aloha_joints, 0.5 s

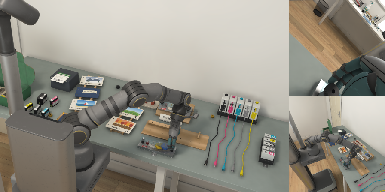R joints 52 57 21 67 145 -93 -21, 352 -331 53, 0 0 -100, -100 7 0, 22, tips 12 21 104, 21 55 106, 5 55 105. Torso joints 535. Base. Camera -894 -551 1166, 79 24 -56, 33 -94 7
[0.901, 0.991, 0.366, 1.178, 2.526, -1.627, -0.371, 0.27, 0.012, 0.021, 0.104, 0.021, 0.055, 0.106, 0.005, 0.055, 0.105, 0.535, 0.000, 0.000, 0.000]

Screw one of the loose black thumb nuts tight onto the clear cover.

[0.973, 0.641, 0.427, 1.830, 1.994, -1.009, -0.920, 0.38, 0.013, 0.018, 0.104, 0.020, 0.061, 0.105, 0.005, 0.061, 0.104, 0.535, 0.000, 0.000, 0.000]
